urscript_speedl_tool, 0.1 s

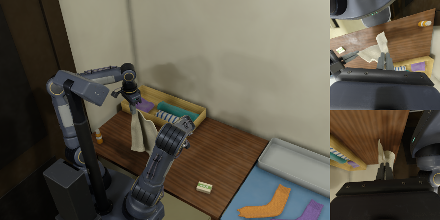R -82 1163 1223, -55 74 39, -57 0 -82, 3. L -210 1043 1303, -1 100 -1, -58 0 81, 3. Base. Camera 1376, -3 63 78, 100 5 0

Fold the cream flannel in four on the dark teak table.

speedl(in_tool([-0.003, 0.013, -0.042, 0.00, 0.28, 0.00]), a=5) # right
rq_move(254) # right
speedl(in_tool([0.023, 0.022, 0.028, 0.02, -0.05, 0.65]), a=5) # left
rq_move(255) # left
set_base([0.000, 0.000, 0.00])
